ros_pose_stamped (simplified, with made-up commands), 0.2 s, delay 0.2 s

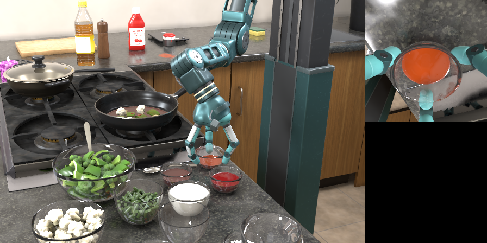R 402 283 26, 0 0 -100, 54 -84 0, 66, tips 0 -41 152, 36 20 152, -36 21 152. Base. Camera 1029 1269 582, -45 -81 -37, -88 48 1
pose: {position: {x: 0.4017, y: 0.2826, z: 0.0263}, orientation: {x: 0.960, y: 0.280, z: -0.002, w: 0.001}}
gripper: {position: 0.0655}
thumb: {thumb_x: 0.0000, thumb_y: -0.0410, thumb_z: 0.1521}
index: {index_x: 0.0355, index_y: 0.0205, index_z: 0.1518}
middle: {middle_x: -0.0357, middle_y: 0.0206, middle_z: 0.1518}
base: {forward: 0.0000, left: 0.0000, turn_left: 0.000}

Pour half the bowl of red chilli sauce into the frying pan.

pose: {position: {x: 0.4017, y: 0.2827, z: 0.0294}, orientation: {x: 0.960, y: 0.280, z: -0.002, w: 0.001}}
gripper: {position: 0.0714}
thumb: {thumb_x: 0.0000, thumb_y: -0.0445, thumb_z: 0.1523}
index: {index_x: 0.0383, index_y: 0.0222, index_z: 0.1521}
middle: {middle_x: -0.0384, middle_y: 0.0223, middle_z: 0.1522}
